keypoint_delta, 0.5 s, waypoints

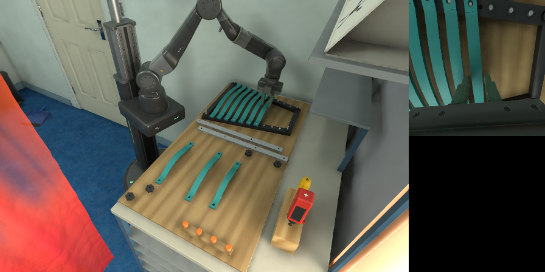R 321 667 994, 1 100 1, 88 0 -48, 27. Base. Camera 745, 1 67 74, 100 -1 0

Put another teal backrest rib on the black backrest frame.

R396479361491499502504499495 B500500500
